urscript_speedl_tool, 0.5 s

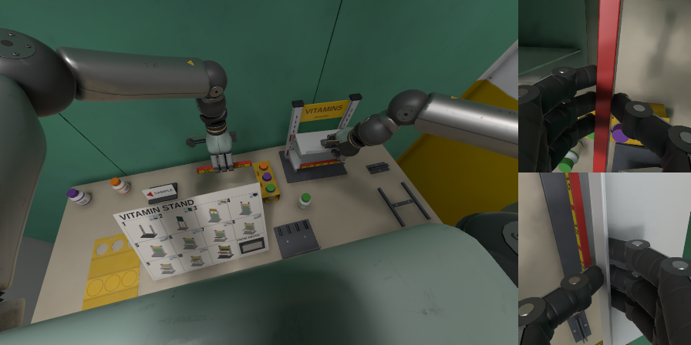R 275 559 458, -6 88 46, -15 -47 87, 0, tips 0 -9 143, 23 6 146, 0 6 146, -23 5 146. L -121 559 386, 2 98 -18, -16 18 97, 5, tips 0 12 144, 23 -11 146, 0 -11 146, -23 -10 146. Base. Camera 785, 0 84 54, 100 0 0

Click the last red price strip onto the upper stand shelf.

speedl(in_tool([0.000, 0.030, 0.033, 0.16, 0.01, -0.03]), a=5) # right
rq_move(255) # right
set_thumb([0.000, 0.000, 0.000]) # right
set_index([0.000, 0.000, 0.000]) # right
set_middle([0.000, 0.000, 0.000]) # right
set_ring([0.000, 0.000, 0.000]) # right
speedl(in_tool([0.000, 0.000, 0.000, 0.00, 0.00, 0.00]), a=5) # left
rq_move(255) # left
set_thumb([0.000, 0.000, 0.000]) # left
set_index([0.000, 0.000, 0.000]) # left
set_middle([0.000, 0.000, 0.000]) # left
set_ring([0.000, 0.000, 0.000]) # left
set_base([0.000, 0.000, 0.000])
